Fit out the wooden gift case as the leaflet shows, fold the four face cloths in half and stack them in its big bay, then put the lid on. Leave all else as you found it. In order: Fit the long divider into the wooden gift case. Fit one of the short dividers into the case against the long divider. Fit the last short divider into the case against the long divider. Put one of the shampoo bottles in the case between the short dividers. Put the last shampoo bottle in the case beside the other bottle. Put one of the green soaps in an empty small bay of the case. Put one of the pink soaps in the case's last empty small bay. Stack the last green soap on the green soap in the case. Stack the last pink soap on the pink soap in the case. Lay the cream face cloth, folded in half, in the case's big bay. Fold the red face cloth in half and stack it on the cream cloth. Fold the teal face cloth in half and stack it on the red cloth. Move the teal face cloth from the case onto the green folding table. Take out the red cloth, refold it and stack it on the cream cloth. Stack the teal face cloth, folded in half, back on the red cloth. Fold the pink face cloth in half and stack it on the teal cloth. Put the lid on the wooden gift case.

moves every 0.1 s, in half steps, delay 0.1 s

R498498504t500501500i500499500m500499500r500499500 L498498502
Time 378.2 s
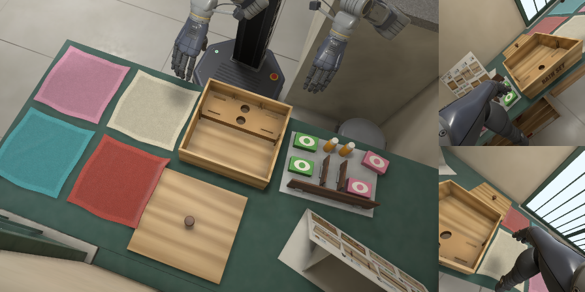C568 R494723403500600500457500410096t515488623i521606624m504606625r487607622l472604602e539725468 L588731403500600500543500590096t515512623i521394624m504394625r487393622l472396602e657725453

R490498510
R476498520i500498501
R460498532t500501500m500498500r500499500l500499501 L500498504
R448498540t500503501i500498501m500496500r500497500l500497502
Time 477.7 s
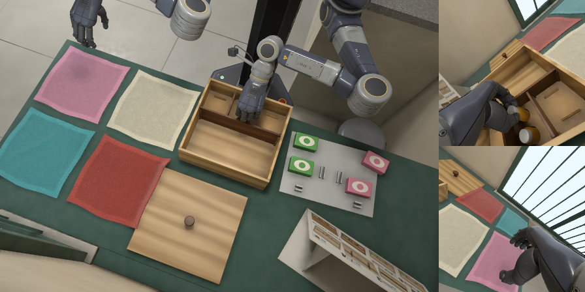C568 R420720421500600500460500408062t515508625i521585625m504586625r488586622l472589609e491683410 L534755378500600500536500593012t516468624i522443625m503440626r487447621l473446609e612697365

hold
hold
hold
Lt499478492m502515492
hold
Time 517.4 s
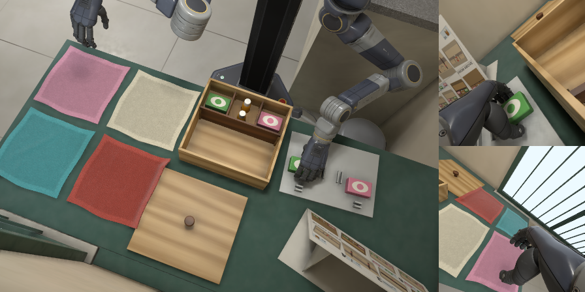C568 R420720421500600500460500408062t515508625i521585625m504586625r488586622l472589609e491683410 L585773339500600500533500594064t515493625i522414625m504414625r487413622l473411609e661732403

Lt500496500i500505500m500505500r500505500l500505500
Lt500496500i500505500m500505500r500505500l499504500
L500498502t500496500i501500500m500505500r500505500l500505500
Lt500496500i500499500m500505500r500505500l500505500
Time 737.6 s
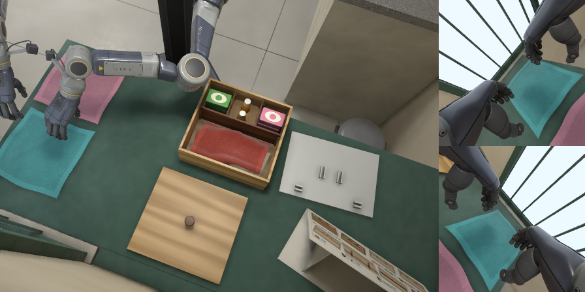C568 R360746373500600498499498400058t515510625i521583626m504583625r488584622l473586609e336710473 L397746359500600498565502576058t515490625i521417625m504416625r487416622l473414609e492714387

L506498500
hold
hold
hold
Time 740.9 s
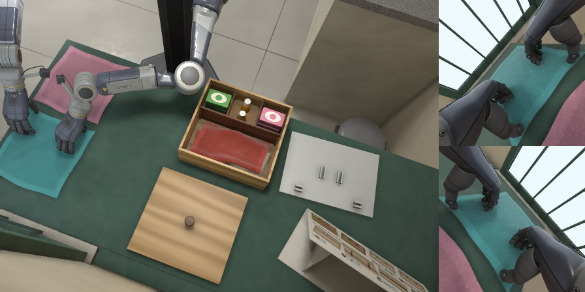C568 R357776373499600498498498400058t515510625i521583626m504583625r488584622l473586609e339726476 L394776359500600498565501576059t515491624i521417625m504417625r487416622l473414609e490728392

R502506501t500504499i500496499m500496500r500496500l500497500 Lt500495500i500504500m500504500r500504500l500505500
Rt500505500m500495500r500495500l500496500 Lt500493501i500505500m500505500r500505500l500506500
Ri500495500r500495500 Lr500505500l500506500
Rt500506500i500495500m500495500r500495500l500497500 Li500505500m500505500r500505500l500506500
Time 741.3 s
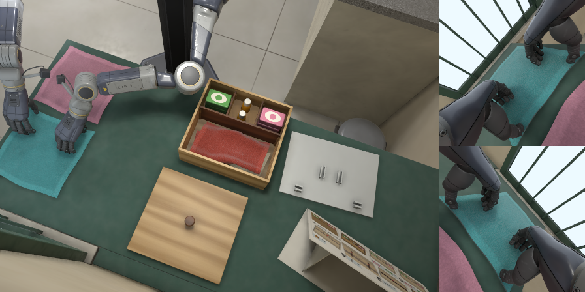C568 R357776373499600498498498400055t515510624i521580625m504580625r488580622l473582609e339726476 L394776359499600498565502576055t514490624i521419625m504420625r487420622l473420609e490728392

Rt500505500i500495500m500495500r500495500l500497500 Lt501500500i500505500m500505500r500505500l500506500
Ri500495500m500495500r500495500l500497500 Lt501500500i500505500m500505500r500505500l500506500
R500506500t500505500i500495500m500495500r500495500l500497500 Li500505500m500505500r500505500l500506500
Rt500501500i500495500m500495500r500494500l500497500 Li500505500m500505500r500506500l500505500
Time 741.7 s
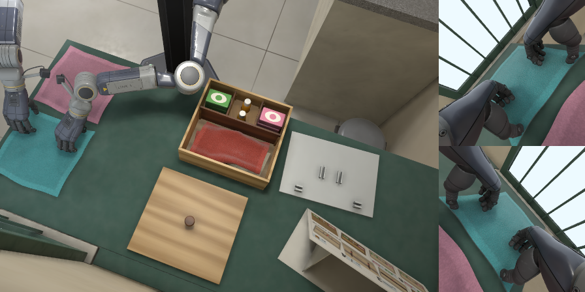C568 R357776373500600498499498400050t515511624i521577625m504576625r488574622l473578609e339726476 L393776359499600498565502576052t514491624i521423626m504423625r487426622l473427609e489728392

Ri500495500m500495500r500494500l500497500 Li500505500m500505500r500506500l500505500
Ri500495500m500494500r500494500l500496500 Li500506500m500505500r500506500l500505500
R499504502i500495500m500494500r500494500 Li500506500m500506500r500506500l500505500
Ri500494500m500494500r500494500l500496500 L504510501i500507500m500506500r500506500l500504500
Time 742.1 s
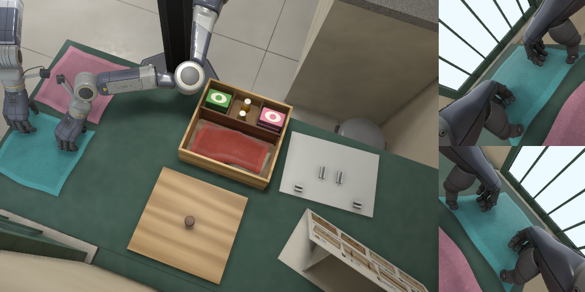C568 R358776372500600498499498400047t515510624i522573626m504571626r488566622l473574609e339726476 L393776359499600498565502576049t514491624i521426626m504428626r487434622l473434609e490728392

R500506504i499494500m500493499r500494500l500496500 Li500508500m500506500r500506500l500504500
Ri499493500m500493499r500494500l500496500 L506510502i500509499m500506499r500506500l500504500
Ri499493499m500493499r500494500l500495500 Li500504499m500507499r500506500l500504500
Ri500492499m500494500r500494500l500495500 L506508502m500506499r500506500l500504500
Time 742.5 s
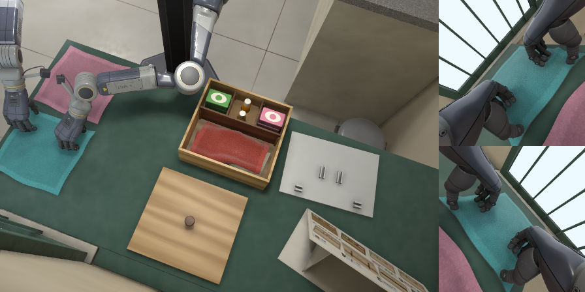C568 R358776373500600498499498400042t514510624i521569626m504565625r488559622l473569610e339726476 L393776359499600498565502576045t514491624i522430626m504433625r487441622l473439609e490728392

Ri500496499m500495500r500494500l500495500 Lm500505500r500506500l500504500
Rm500495500r500494500l500494500 Lm500505500r500506500l500504500
Rm500494500r500494499l500494500 Lm500506500r500506499l500504500
R499506502m500494499r500494499l500494500 L506510500m500506499r500506499l500504500
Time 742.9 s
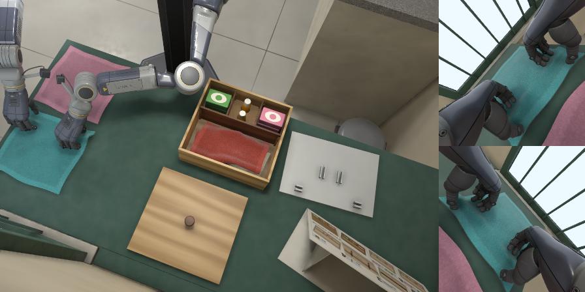C568 R358776373500600498499498400038t514510624i521566626m504561626r488551622l472562610e339726476 L393776359499600498565502576042t514491624i522430626m504437626r487449622l473444609e490728392

Rm500493499l500494500 Lt501486499i499506499m500503498r500492500l500495500
Rt501520498i499493498m500495497r500507500l500498500 Lt503471496i499513497m500507497
Rt503534493i499485495m500493496r500508500 Lt504458489i499520493m501511495r500492500l500495500
R499508502t504545487i499479493m501490495r500506500l500499500 L504508500t504460487i499521493m501512496r501500500l500501500
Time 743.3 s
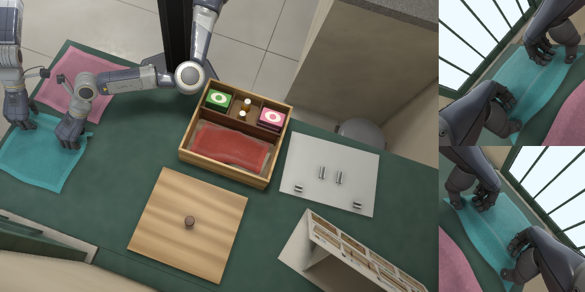C568 R357776373499600498499498400018t515524623i521559624m504554624r487554621l472558610e339726476 L394777359499600498565502576010t516467621i521440623m504444623r487442622l473439609e490728392

Rt504535487i499483494m501490496r500499500l500497500 Li499517495m500511497r500505500l500505500
Rt502522491i499487496m500490498r500495500l500495500 L504504501t502481492i499514496m500510498r500505500l500505500
Rt502524490i499485495m500489497r500494500l500494500 Lt502479491i499515495m500511497r500506500l500506500
R501506503t503525489i500484494m500488496r500495500l500495500 L506508500t503476490i499517494m501512496r500505500l500505500
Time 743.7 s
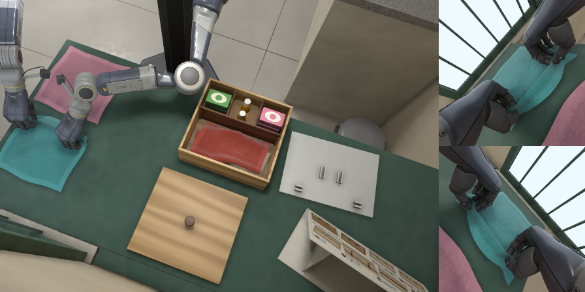C568 R358777373500600498499498400001t516536622i519553623m504550624r487551621l472553610e339727476 L393777359499600498565502576001t516462621i520445623m504447624r487447622l473445609e490728392

Rt503527487i500482493m501487495r500496500l501496499 Lt503475488i499518493m501513495r500505500l500505500
Rt504529486i500481492m502487495 L506510500t503474488i500519493m502514495r500504500l500504500
R499508504t503530486i498481492 Lt504472487i500520492m502514495
Lm503514495
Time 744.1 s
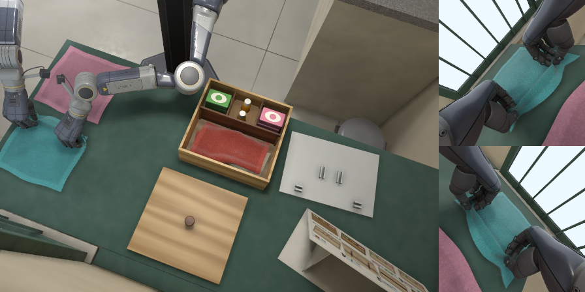C568 R357776372499600498499498400000t517534622i523551624m504548625r487547621l473549609e339727476 L393777359499600497565503576001t516464622i518446625m505449625r487452622l473450609e490728392

Rt502532485i497481492 Lt503470486i502520491m500514494
Ri497481491 Li497521490m499514493
Rt503533484i497480491 Lt502469485
Rt503534484 Lt502469485i498522490
Ri498479490
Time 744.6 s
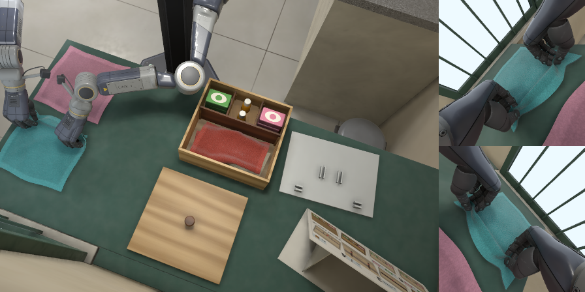C568 R358776372499600497499497400000t517534623i521550625m504547625r487547621l473549609e339727476 L393777359499600497565503576000t518463622i522447625m503452625r488453622l473451609e490728392

Lt502468484i497522490
Rt503535483 Li497523490
hold
Lt502467484i497523489
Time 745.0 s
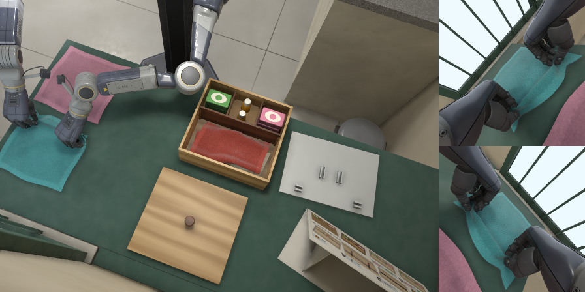C568 R357776372499600498499498400000t517534623i521550625m504548625r487547621l473549609e339727476 L394776359499600498565503576000t518464623i522448626m503452625r488453622l473451609e490728392

hold
Ri497479490 Li497523489
Lt502466483
hold
R500504504t503536483i497479489 L504508501
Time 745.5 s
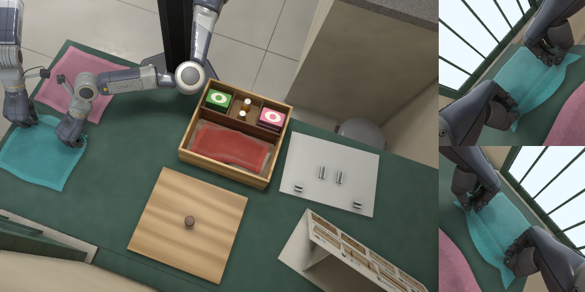C568 R357776372499600497499497400000t517533623i522549625m504547625r487547621l473549609e339727476 L393776359499600498565503576000t518464623i521448626m503452625r488453622l473451609e490728392

R500492504 L504494501
R500476504 L504478501
R499460502i497478489 L504460501
R501448503 L506448502502500501500
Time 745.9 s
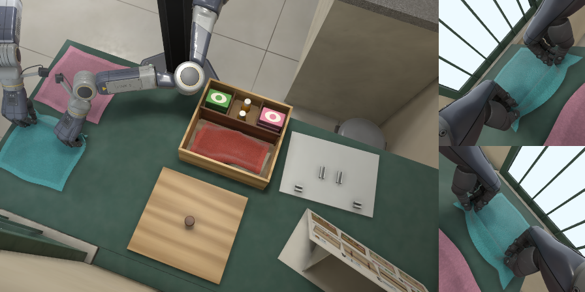C568 R357772373500600498498498400000t517534624i521550626m504547625r487547621l473549609e338725476 L393772359500600498565502576000t518463623i521447626m503452626r488453622l473451609e490727391

R503440503e493466491 L506442502
R502436501t503536482e493462491 L504436500
R502434501e495464492 L504432501498500499500
R503432503499498502500 L503430503
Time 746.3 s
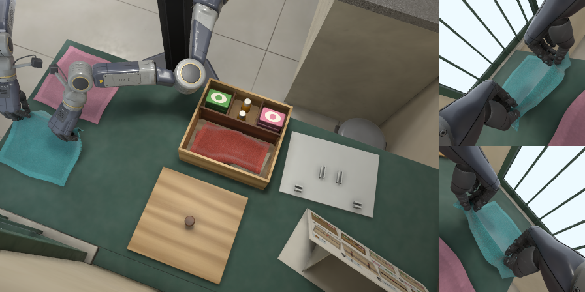C568 R357759373499600498498498400000t517534624i521550626m504547625r487547621l473549609e337717475 L394759359499600498565502576000t518463623i521447626m503452626r488453622l473451609e489720389

R503428503497498503500 L503430503497500501500e497460492
R503428503 L504428501497500503500
R503428503497500501500 L506428502497500501500
R503428503497500501500e498464493 L506428502497500501500
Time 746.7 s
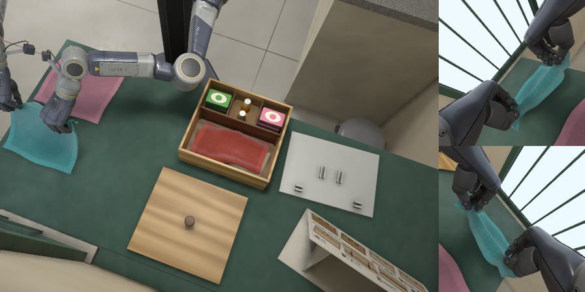C568 R358743373498600496499496400000t517534624i521550626m504547625r487547621l473549609e336710474 L394743359498600496565504576000t518463623i521447626m503452626r488453622l473451609e489712388

R503428503497500501500e498460493 L503430503496500500500
R504430501497500501500e500464494 L505430504496500500500e492462499
R509434504496500500500e501470492 L511434504497500501500
R519440505e504468491 L522440504497500501500
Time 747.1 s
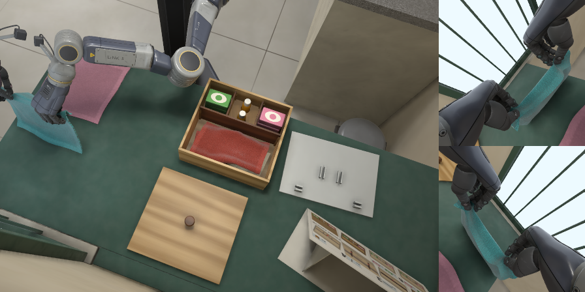C568 R358728373498600493499493400000t517534624i521550626m504547625r487547621l473549609e336702474 L395728359497600494565506576000t518463623i521447626m503452626r488453622l473451609e488704387

R531452508497500501500 L534452507
R545458507499500502500 L545458507
R555466508 L555466506
R563474509 L565474510
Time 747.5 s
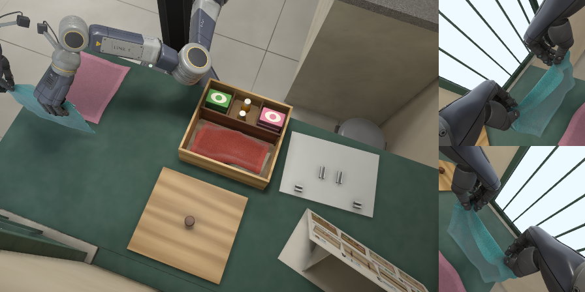C568 R367719374497600492499492400000t517534624i521550626m504547625r487547621l473549609e337697471 L403719361497600493565507576000t518463623i521447626m503452626r488453622l473451609e495701386

R567478511e511474478 L568478512500500500500
R567478509500498500500e511476478 L569478510
R568478512e515474473 L569478510500498500500
R568478512 L570480512
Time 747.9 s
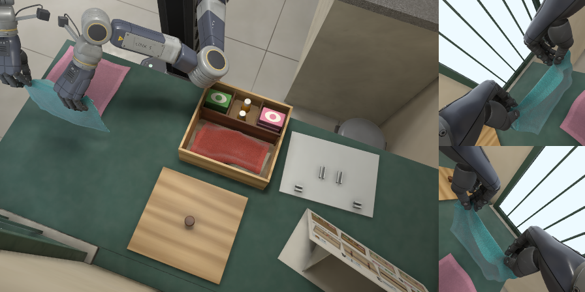C568 R381715376497600493500493400000t517534624i521550626m504547625r487547621l473549609e339691467 L418715363497600492564508576000t518463623i521447626m503452626r488453622l473451609e506702385

R569478510497500501500e518488464 L570480512e556498500
R569478510e519502456 L569478510500500500500e555496506
R568480512500498500500 L569478510
R567480511 L568480512
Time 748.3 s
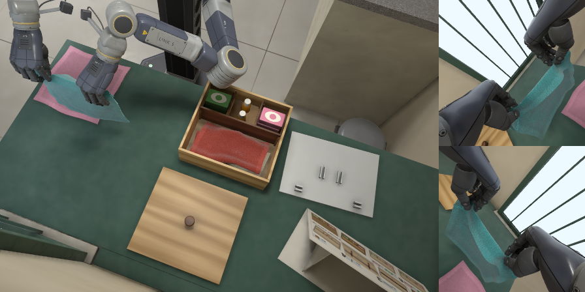C568 R396710378497600491500491400000t517534624i521550626m504547625r487547621l473549609e343689459 L433710365496600492564509576000t518463623i521447626m503452626r488453622l473451609e519702386

R567478511 L568480512
R568478512 L568478512
R568478512 L568478512498498499500
R567478511e536488458 L567480511e548496514
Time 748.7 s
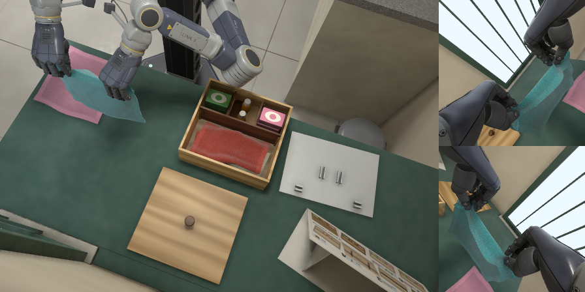C568 R411706380496600492501492400000t517534624i521550626m504547625r487547621l473549609e350683451 L447706367496600491564509577000t518463623i521447626m503452626r488453622l473451609e529703388

R562480511500498500500e539498455 L565480510
R558482510e536492462 L560480510
R557482509e535480471 L557480509i497525488e550486521
R550484509 L552484509e550480526
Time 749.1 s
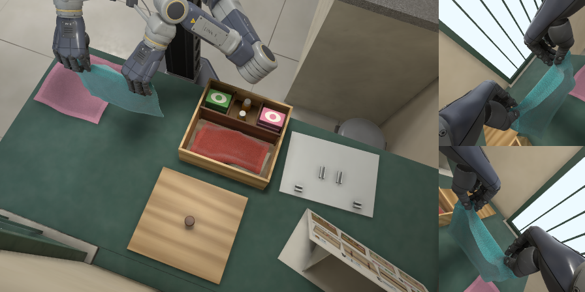C568 R424702382497600492501492400000t517534624i521550626m504547625r487547621l473549609e358681443 L461702368496600491563509577000t518463623i521447626m503452626r488453622l473451609e540702392

R546486509 L546486509e539490521
R538488508 L538486508t502466483e526494516
R528488506498500499500 L529488507e526492516
R519492505 L521492506e520490514
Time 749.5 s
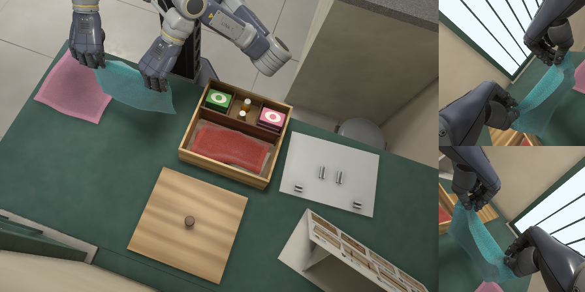C568 R433699383497600491501491400000t517534624i521550626m504547625r487547621l473549609e364677439 L469699370496600491563509577000t518463623i522447627m503452626r488453622l473451609e548700397

Le509498505
R500498504
hold
hold
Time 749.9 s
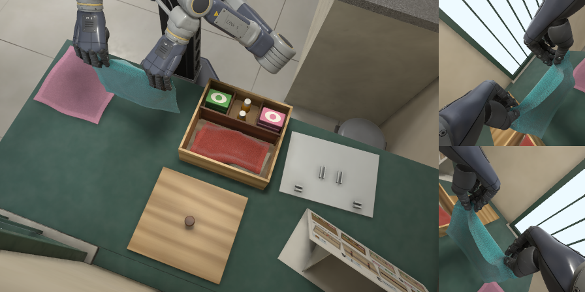C568 R434698383497600491501491400000t517534624i521550626m504547625r487547621l473549609e365676439 L471699370496600491563509577000t518462623i522446627m503452626r488453622l473451609e549699398

hold
L501498503
R499500504 L499498504500498500500
R496500505
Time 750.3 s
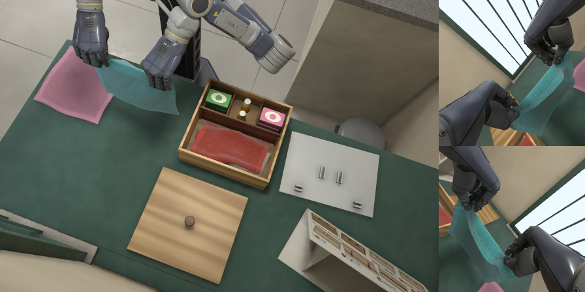C568 R434698383497600491501491400000t517534624i521550626m504547625r487547621l473549609e365676439 L471698370496600491563509577000t518462623i522446627m503452626r488453622l473451609e549699398

hold
hold
hold
hold
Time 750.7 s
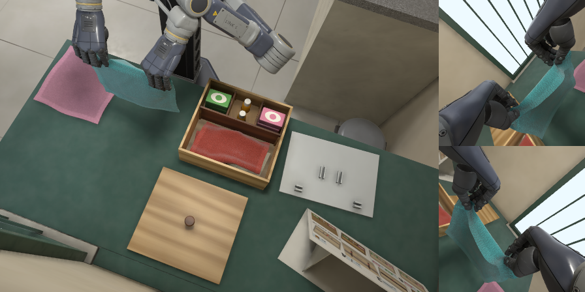C568 R433699383497600491501491400000t517534624i521550626m504547625r487547621l473549609e364677439 L470699370496600491563509577000t518462623i522446627m503452626r488453622l473451609e549699398

hold
hold
hold
hold
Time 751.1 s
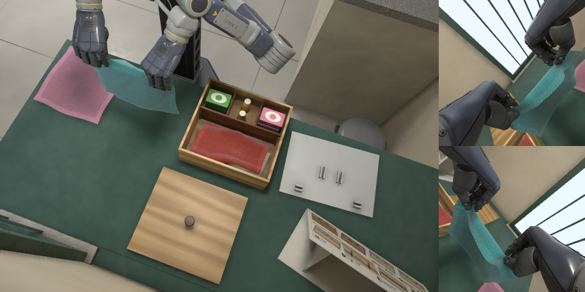C568 R433699383497600491501491400000t517534624i521550626m504547625r487547621l473549609e364677439 L470699370496600491563509577000t518462623i522446627m503452626r488453622l473451609e549699398

hold
hold
hold
hold
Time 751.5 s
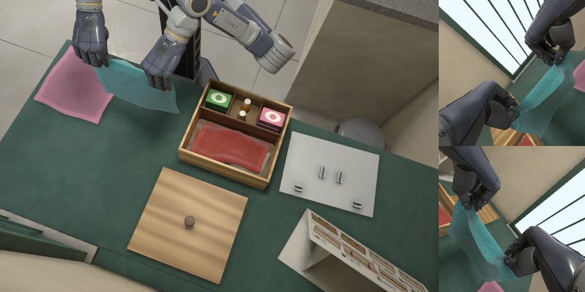C568 R433699383497600491501491400000t517534624i521550626m504547625r487547621l473549609e364677439 L470699370496600491563509577000t518462623i522446627m503452626r488453622l473451609e549699398

hold
hold
hold
hold
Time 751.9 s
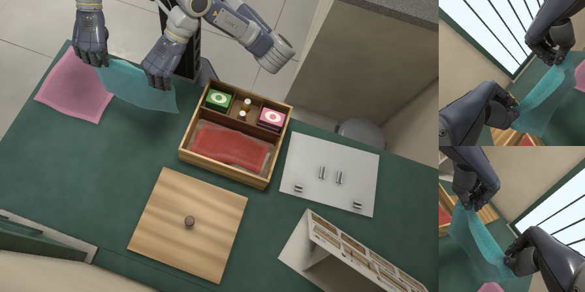C568 R433699383497600491501491400000t517534624i521550626m504547625r487547621l473549609e364677439 L470699370496600491563509577000t518462623i522446627m503452626r488453622l473451609e549699398

hold
hold
hold
hold
